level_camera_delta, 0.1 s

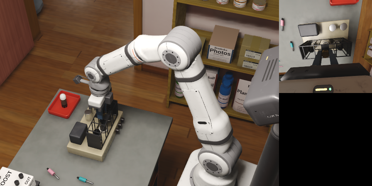R -142 1173 1001, 0 100 0, 31 1 95, 25. Base. Camera 2162, 0 73 69, 100 0 0

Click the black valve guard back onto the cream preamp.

R501499501500500500515 B500500500
